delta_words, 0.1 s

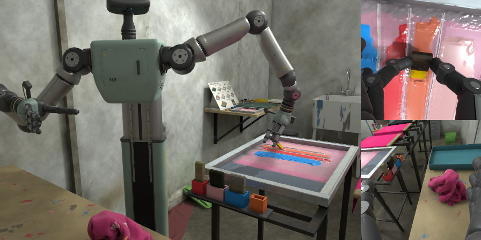R -396 167 896, 89 17 -42, -44 8 -90, 126, tips 0 -75 145, 23 74 147, 0 74 147, -23 74 147. L 452 375 1351, -23 96 17, 58 -1 81, 21, tips 0 20 144, 23 -77 145, 0 -18 146, -23 -77 145. Base. Camera 1327, 0 20 98, 100 2 0

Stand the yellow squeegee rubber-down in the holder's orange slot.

R right 0 tipaway 0 L right 21 near 17 tipaway 0 close 15t500476489i500500500m500535481r500500500 B500500500
